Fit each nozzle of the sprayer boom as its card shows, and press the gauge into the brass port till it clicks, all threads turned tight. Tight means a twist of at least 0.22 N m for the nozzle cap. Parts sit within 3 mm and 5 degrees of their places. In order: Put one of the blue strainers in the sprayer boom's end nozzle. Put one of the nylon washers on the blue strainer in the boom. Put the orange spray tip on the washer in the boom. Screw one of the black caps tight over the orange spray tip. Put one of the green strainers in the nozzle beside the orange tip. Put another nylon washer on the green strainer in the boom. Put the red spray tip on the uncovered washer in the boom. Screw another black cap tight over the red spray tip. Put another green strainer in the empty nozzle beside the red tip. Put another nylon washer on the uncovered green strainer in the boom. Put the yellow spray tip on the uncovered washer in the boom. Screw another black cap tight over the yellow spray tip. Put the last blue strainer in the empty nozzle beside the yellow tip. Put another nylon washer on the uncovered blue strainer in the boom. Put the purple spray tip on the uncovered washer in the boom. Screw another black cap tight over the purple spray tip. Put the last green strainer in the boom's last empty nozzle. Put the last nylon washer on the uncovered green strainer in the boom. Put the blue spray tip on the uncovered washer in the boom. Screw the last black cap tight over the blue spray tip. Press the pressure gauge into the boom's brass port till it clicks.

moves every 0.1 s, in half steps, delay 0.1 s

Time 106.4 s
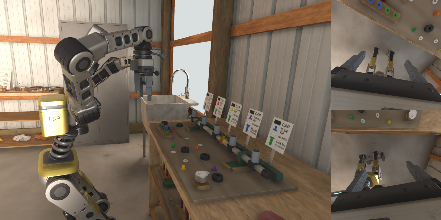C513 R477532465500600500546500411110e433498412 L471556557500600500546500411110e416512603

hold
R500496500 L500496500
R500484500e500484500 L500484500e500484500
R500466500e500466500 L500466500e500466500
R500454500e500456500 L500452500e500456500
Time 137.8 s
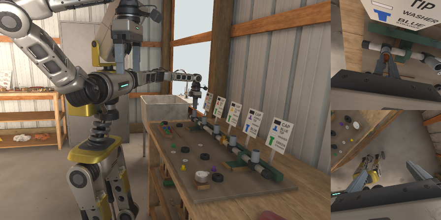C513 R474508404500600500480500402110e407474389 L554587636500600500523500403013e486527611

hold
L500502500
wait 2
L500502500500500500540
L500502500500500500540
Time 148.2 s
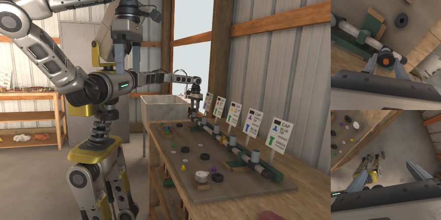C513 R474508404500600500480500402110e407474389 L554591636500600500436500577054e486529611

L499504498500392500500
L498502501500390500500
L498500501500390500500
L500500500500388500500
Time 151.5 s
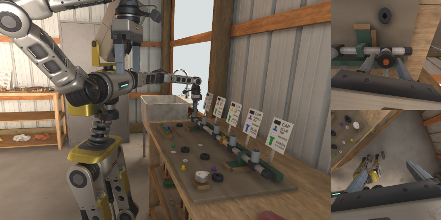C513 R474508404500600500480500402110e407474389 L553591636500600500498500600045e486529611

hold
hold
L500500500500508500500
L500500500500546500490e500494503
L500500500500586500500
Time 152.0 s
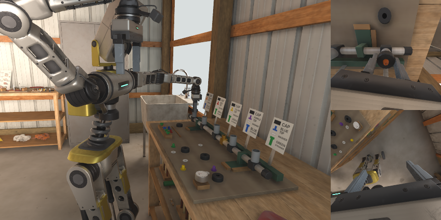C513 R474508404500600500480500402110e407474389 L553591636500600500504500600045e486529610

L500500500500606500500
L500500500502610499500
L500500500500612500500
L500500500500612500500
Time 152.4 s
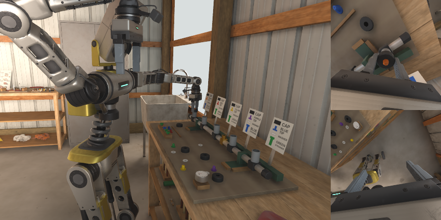C513 R474508404500600500480500402110e407474389 L553592636500600500573500568045e487529610

L500500500500610500500e498496501
L500500500500610500500
L500500500500610500500
L500500500500612500500
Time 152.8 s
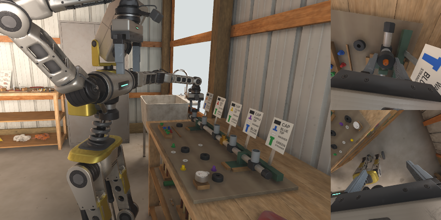C513 R474508404500600500480500402110e407474389 L553592636500600500600500493045e487529610

L500498500500612500500
L500498500500610500500
L500498500500610500500e498496501
L500498500500612500500
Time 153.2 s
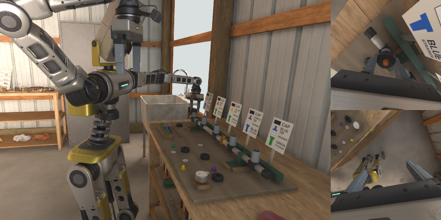C513 R474508404500600500480500402110e407474389 L553592636500600500563500423045e487529610

L500498500500612500500
L500498500500610500500
L500498500500610500500
L500498500500610500500
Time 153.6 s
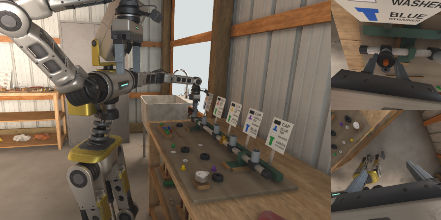C513 R474508404500600500480500402110e407474389 L553592636500600500486500401045e486529610

Re500502500 L500498500500610500500e500494500
L500498500500612500500
L500498500500612500500
L500498500500610500500
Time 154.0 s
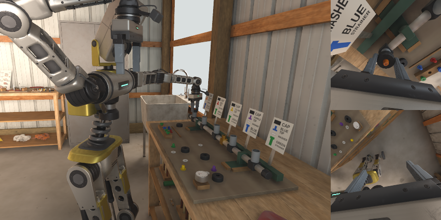C513 R474508404500600500480500402110e407474389 L553592636500600500418500443045e486529611

L500498500500610500500
L500498500500612500500
L500498500500612500500
L500496500500610500500
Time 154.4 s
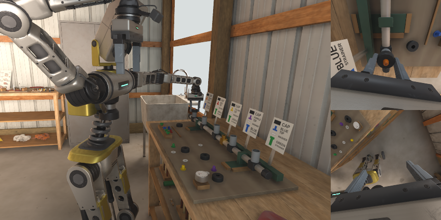C513 R474508404500600500480500402110e407474389 L553592636500600500402500521045e486530611

L500496500500610500500e501494502
L500496500500604500500
L500496500501566502500
L500496500500524500500
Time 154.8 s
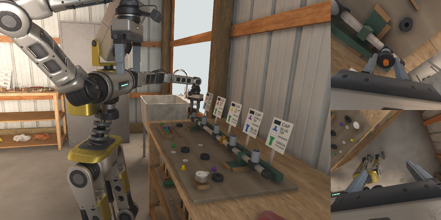C513 R474508404500600500480500402110e407474389 L553592636500600500443500582045e486529611

hold
hold
L500496500500454500512
L500496500501410502500
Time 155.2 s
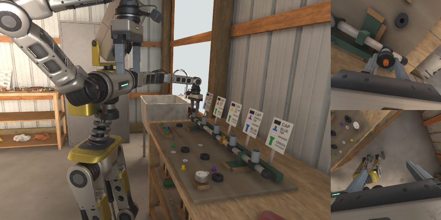C513 R474508404500600500480500402110e407474389 L553592636500600500444501583046e486529611

L497498500501392502500
L500502500500390500500
L500502500500388500500
Re500502500 L500500500500388500500e502494499
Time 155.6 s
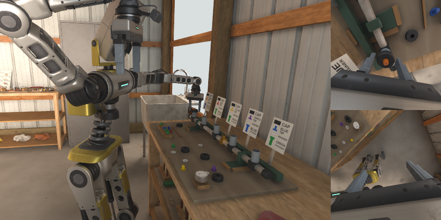C513 R474508404500600500480500402110e407474389 L554591636500600500402500517057e486530611

L499500498500390500500
L500500500500390500500
L498500501500390500500
L500500500500388500500
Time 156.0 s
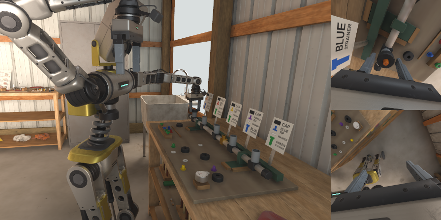C513 R474508404500600500480500402110e407474389 L553591636500600500420500440057e486529611

L500500500500388500500
L500500500500390500500
L500500500500390500500e501496502
L500500500500390500500
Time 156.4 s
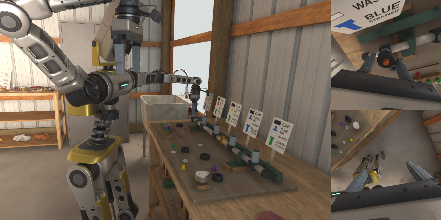C513 R474508404500600500480500402110e407474389 L553591636500600501489500401057e486529610

L500500500500388500500
L499500498500388500500
L500500500499390498500
L500500500499390498500
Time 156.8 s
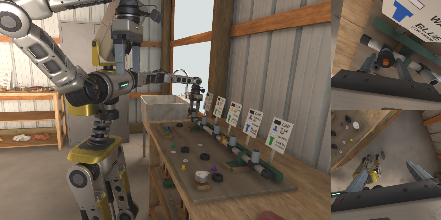C513 R474508404500600500480500402110e407474389 L553591636500600500566500425057e486529610

Re500502500 L500500500500388500500e502494499
L500500500500390500500
L500498500500390500500
L498500501500388500500
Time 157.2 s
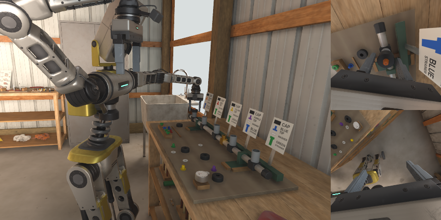C513 R474508404500600500480500402110e407474389 L553591636500600500600500496057e486529610

L500500500500388500500
L500500500500390500500
L500500500500390500500
L500500500500390500500e501496502
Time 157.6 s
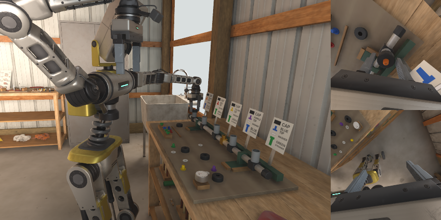C513 R474508404500600500480500402110e407474389 L553591636500600500571500571057e486529611

L500500500500390500500
L500500500500396500500
L500500500500434500500
L500500500500476500500
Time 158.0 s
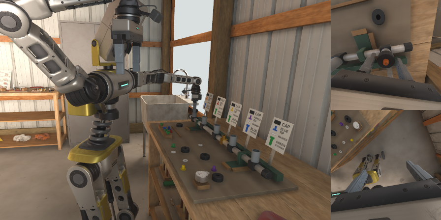C513 R474508404500600500480500402110e407474389 L553591636500600500502500600057e486529610

hold
hold
L500500500500500500482
hold
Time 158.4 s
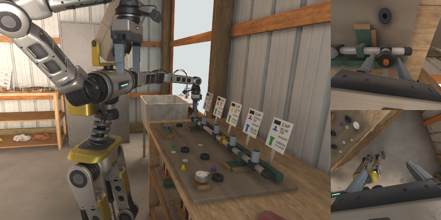C513 R474508404500600500480500402110e407474389 L553591636500600500498500600051e486529610

hold
hold
L500500500500508500500
L500500500500546500491
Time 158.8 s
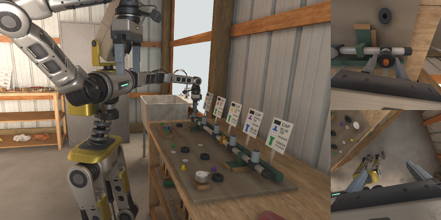C513 R474508404500600500480500402110e407474389 L553591636500600500500500600045e486529610

L500500500500586500500
L500500500500606500500
L500500500500610500500e501496502
L500500500500612500500
